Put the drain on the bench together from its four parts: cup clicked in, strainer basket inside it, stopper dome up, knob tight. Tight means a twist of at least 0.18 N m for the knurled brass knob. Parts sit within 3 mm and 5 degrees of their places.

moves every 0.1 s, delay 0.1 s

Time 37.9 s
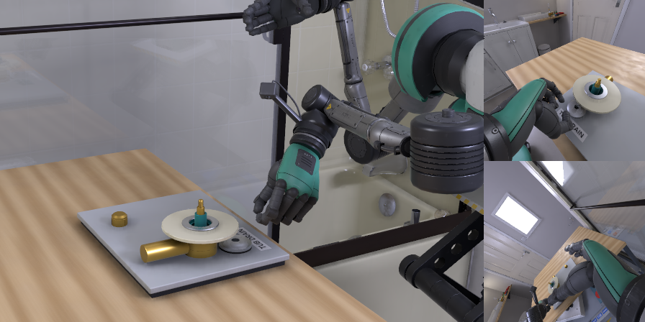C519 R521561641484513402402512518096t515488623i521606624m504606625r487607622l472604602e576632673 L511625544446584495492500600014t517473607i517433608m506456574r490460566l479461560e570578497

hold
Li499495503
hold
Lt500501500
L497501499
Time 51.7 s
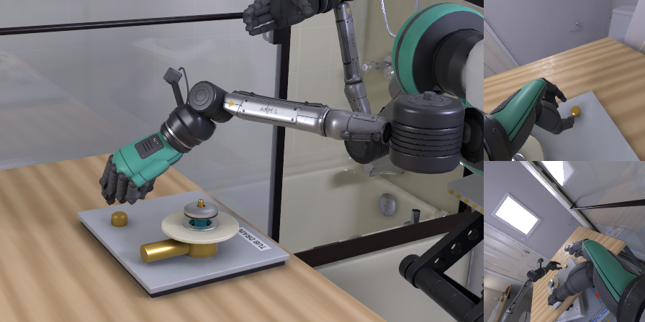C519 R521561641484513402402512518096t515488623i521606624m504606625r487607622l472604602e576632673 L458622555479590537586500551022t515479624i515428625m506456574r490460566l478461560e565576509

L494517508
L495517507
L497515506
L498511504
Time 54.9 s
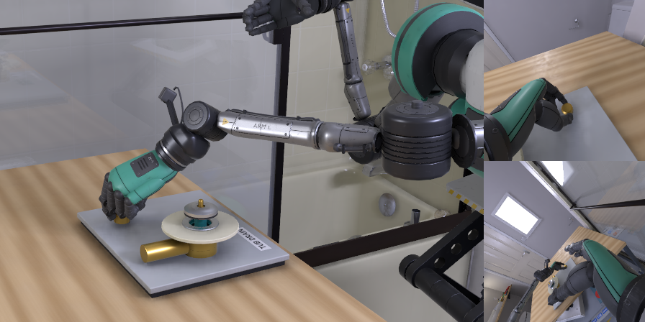C519 R521561641484513402402512518096t515488623i521606624m504606625r487607622l472604602e576632673 L456629559479591536586500551011t515472624i515436625m507456565r490459557l479459552e564580514

L519475487500498500500e507482468
L526472483500498500500
L532471480500498500500r499499499
L536472477500497500500
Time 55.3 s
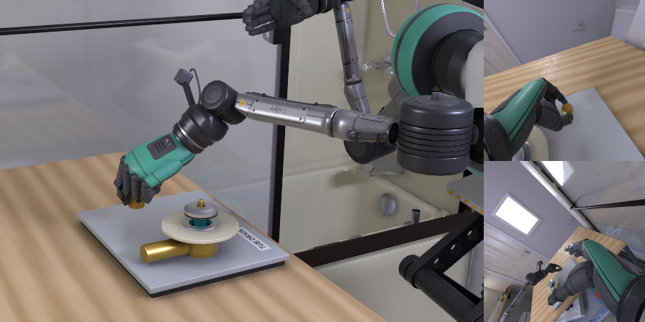C519 R521561641484513402402512518096t515488623i521606624m504606625r487607622l472604602e576632673 L464620554477591535585501553011t515472624i515436625m507455563r490458557l478459551e567575504

L538474476500497499500
L539476476500497499500e525484462
L537479477500498499500
L534484479500498499500
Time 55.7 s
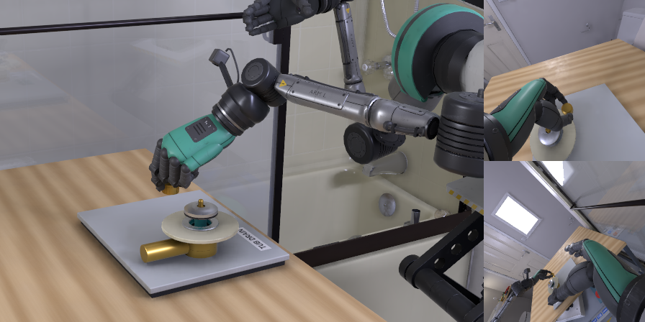C519 R521561641484513402402512518096t515488623i521606624m504606625r487607622l472604602e576633673 L481609543475591534582501557011t515472624i515436625m507455563r490458556l478459551e578567484

L528490482500498499500
L521496486500498499500
L513501492500498499500
L506504497
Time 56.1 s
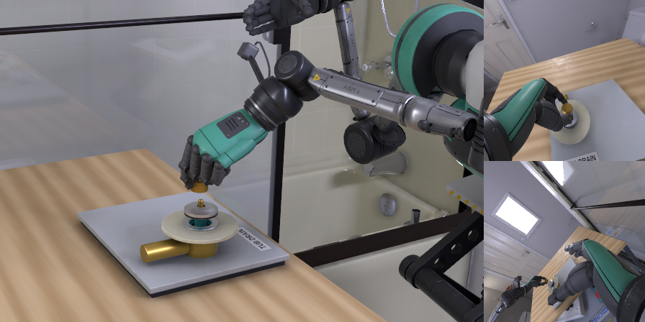C519 R521561641484513402402512518096t515488623i521606624m504606625r487607622l472604602e576633673 L490607537475591534580500559011t515472624i515436625m507455563r490458556l478459551e585567477

hold
L500502500
hold
hold
hold
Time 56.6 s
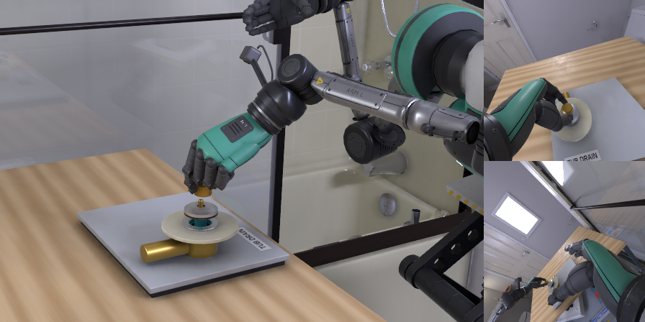C519 R521561641484513402402512518096t515488623i521606624m504606625r487607622l472604602e576632673 L490608537475591533580500560011t515472624i515436625m507455563r490458556l478459551e585567477

hold
L500500499
L499502498501500500500
L499504498502500499500
L499505499
L500505500
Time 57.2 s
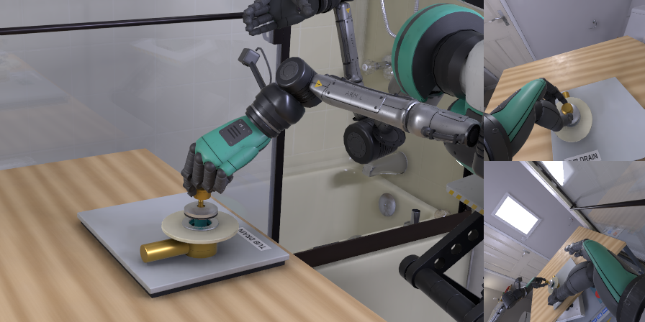C519 R521561641484513402402512518096t515488623i521606624m504606625r487607622l472604602e576633673 L490609536476591535580498560011t515472624i515436625m507455563r490458556l478459551e585568476

L500506500
L501506500
L501505500
hold
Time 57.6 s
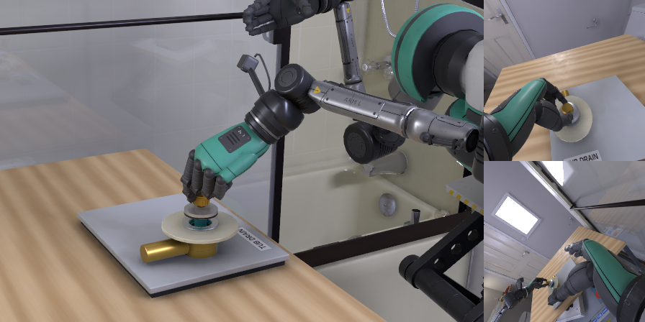C519 R521561641484513402402512518096t515488623i521606624m504606625r487607622l472604602e576633673 L490612537476591535580498560011t516471624i515436625m507455563r490458556l478459551e585569476

L501499500
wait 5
L501499500500501500500t501496499i501505499
Lt500499500i500501500
L501499500500502500500t500501500i500499500
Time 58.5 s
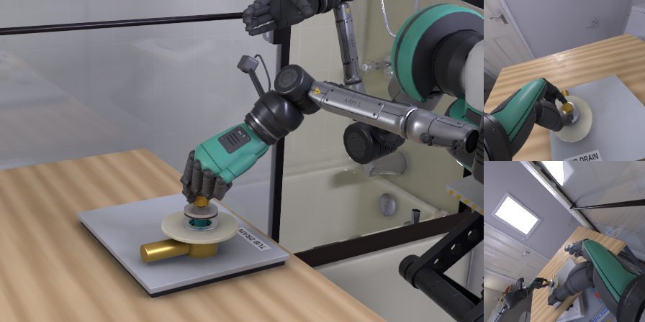C519 R521561641484513402402512518096t515488623i521606624m504606625r487607622l472604602e576633673 L490612537476591535581498559011t516472624i515435625m507455563r490458556l478459551e585569476

L500498500t500502500i500499500
L500492500500500500500t500502500i500498500
L500484500498498499500t500503500i500498500
L500480501494498496500t500507500i500493500m500501503r500501502l500501502
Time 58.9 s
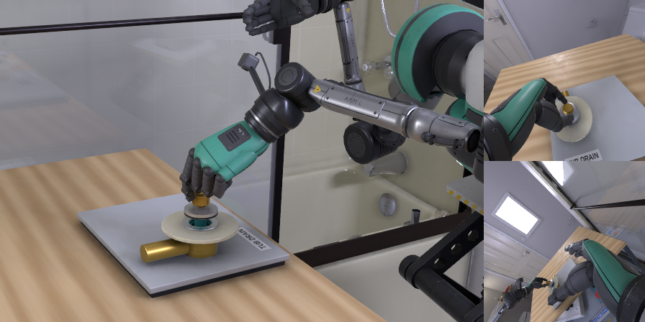C519 R521561641484513402402512518096t515488623i521606624m504606625r487607622l472604602e576633673 L490609536477591534581498559015t516474624i515432626m507455563r490458556l478459551e585568477

L499481503489499493500t499509500i500491500m500500506r501503503l500501504
L499487504486500490500m500502507r500501506l500501503
L499493504484500489500m500500506r500501504l501501505
L499498503484500489500m500500505r500500503l501501504
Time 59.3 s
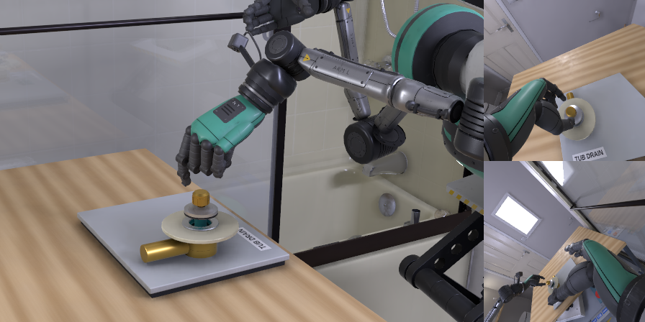C519 R521561641484513402402512518096t515488623i521606624m504606625r487607622l472604602e576632673 L490604537488598518580499560027t515482624i515424626m507457570r490460561l478460555e579562485

L499499503486500491500r500500502l501501504e485487526
L500501502489500493500m500500502r500500502
L500500502492500495500r500500502
Lm500500501r500500502
